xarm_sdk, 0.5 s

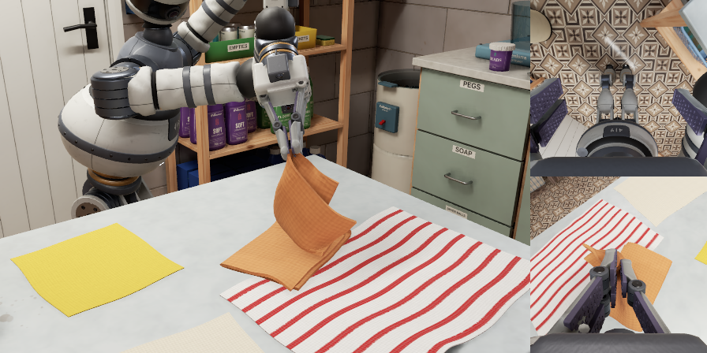R 443 -560 160, 21 -75 -62, -97 -12 -19, 3. L 344 -8 196, 0 0 -100, 0 -100 0, 120. Camera 543 -1384 451, -15 91 -38, 99 16 -1
right.set_servo_cartesian([443.2, -559.7, 159.5, -162.8, -49.2, -96.4])
right.set_gripper_position(24)
left.set_servo_cartesian([343.7, -7.8, 196.1, 180.0, -0.1, 0.1])
left.set_gripper_position(850)

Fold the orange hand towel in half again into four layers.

right.set_servo_cartesian([439.8, -563.2, 155.8, -156.7, -47.3, -117.1])
right.set_gripper_position(0)
left.set_servo_cartesian([343.8, -7.9, 196.0, 180.0, 0.0, 0.1])
